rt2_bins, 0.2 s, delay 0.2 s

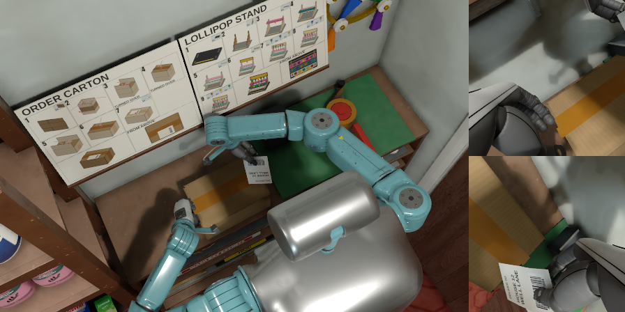R 424 -22 229, -64 -38 -67, 77 -25 -59, 0, tips 16 41 123, 21 55 124, 4 50 125. L 372 212 169, 7 -25 -97, -100 2 -7, 32, tips 15 -23 124, 21 -70 125, 4 -70 125. Base. Camera -167 264 1648, 40 -15 -90, -45 -89 -5

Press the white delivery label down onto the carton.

0 117 142 128 132 131 79 255 128 128 128 128 128 128 128 128 128 128 128 128 128 128 128 171 128 128 128 128 128 128 128 128 128 128 128 128
